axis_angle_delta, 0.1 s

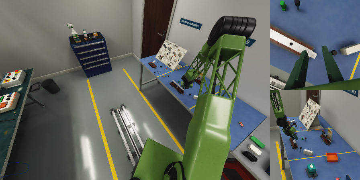R 907 24 94, 46 -21 -86, 9 -96 28, 33. Base. Camera 9 229 892, 58 29 -76, 45 -89 0

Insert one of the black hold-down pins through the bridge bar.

position: -0.9 -1.8 -0.2; rotation: -0.11 -0.69 -0.72 9.2
base: 0.0 0.0 0.0
